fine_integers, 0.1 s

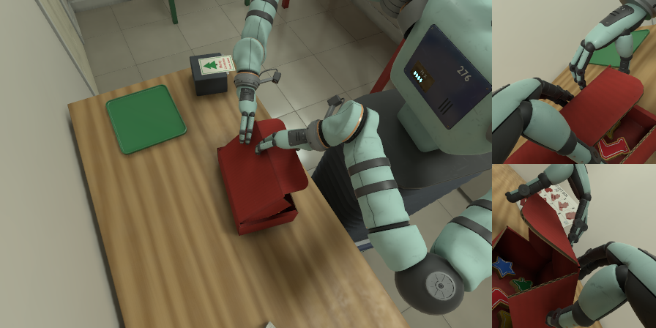R 481 -88 153, 16 42 -89, 33 83 45, 56, tips 12 5 105, 18 74 105, 3 72 105. L 424 -12 178, 5 -25 -97, -98 18 -9, 81, tips 13 10 103, 18 -89 104, 4 -89 105. Base. Camera 628 311 759, -17 -45 -87, -96 28 5
48139,-8847,15326,5567,29229,7039,5590,1248,471,10454,1751,7413,10495,332,7229,10514,42382,-1195,17762,19065,-23121,3393,8060,1310,1001,10327,1777,-8866,10436,361,-8912,10527,0,0,0

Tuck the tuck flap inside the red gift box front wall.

51829,-9490,15080,3823,28795,4574,5987,1248,267,10454,1747,7584,10490,332,7529,10514,42452,-1345,17627,18821,-23319,3293,8060,1318,1049,10355,1772,-8919,10454,310,-8849,10565,-1,-10,-2
